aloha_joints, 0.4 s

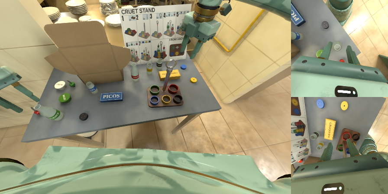R joints 111 33 -91 88 -119 117 70, 528 -161 214, 0 1 -100, -80 -61 -1, 46. L joints 90 99 -80 114 158 -125 -67, 286 442 154, -25 -32 -91, -78 62 0, 46. Torso joints 310. Base. Camera 144 3 470, 51 2 -86, 4 -100 0
[1.571, 1.727, -1.393, 1.988, 2.761, -2.185, -1.174, 0.42, 1.930, 0.569, -1.592, 1.542, -2.072, 2.039, 1.217, 0.42, 0.310, 0.000, 0.000, 0.000]

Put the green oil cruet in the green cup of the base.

[1.544, 1.712, -1.464, 1.970, 2.644, -2.058, -1.286, 0.42, 1.930, 0.570, -1.591, 1.543, -2.072, 2.039, 1.218, 0.42, 0.310, 0.000, 0.000, 0.000]
